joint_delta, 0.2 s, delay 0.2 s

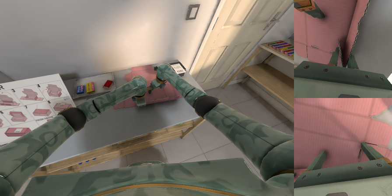R joints 57 6 -43 52 62 -89 21, 625 -110 797, 23 14 -96, 53 -85 0, 110. L joints 57 9 -69 83 74 -110 17, 493 9 819, 19 -1 -98, -97 -14 -19, 24. Torso joints 330. Base. Camera 140 -5 1356, 58 -4 -81, -8 -100 0

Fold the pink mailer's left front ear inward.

R498495495475497515480501 L502499500498499500499483 B500500500
